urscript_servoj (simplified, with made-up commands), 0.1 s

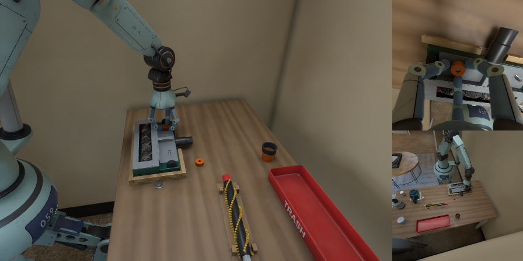R joints -36 24 106 -10 42 142, 369 277 58, -1 -1 -100, -16 -99 1, 33, tips 0 -25 146, 22 13 147, -19 12 146. Torso joints 146. Base. Camera 455 -423 517, 3 82 -57, 100 -4 -1
servoj([-0.6230, 0.4178, 1.8424, -0.1778, 0.7345, 2.4792])
rq_move(196)
set_thumb([0.000, -0.025, 0.146])
set_index([0.022, 0.013, 0.147])
set_middle([-0.019, 0.012, 0.146])
set_torso([0.146])
set_base([0.000, 0.000, 0.0000])

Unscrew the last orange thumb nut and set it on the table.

servoj([-0.6227, 0.4175, 1.8426, -0.1778, 0.7345, 2.4527])
rq_move(209)
set_thumb([0.000, -0.022, 0.146])
set_index([0.018, 0.010, 0.147])
set_middle([-0.017, 0.009, 0.147])
set_base([0.000, 0.000, 0.0001])
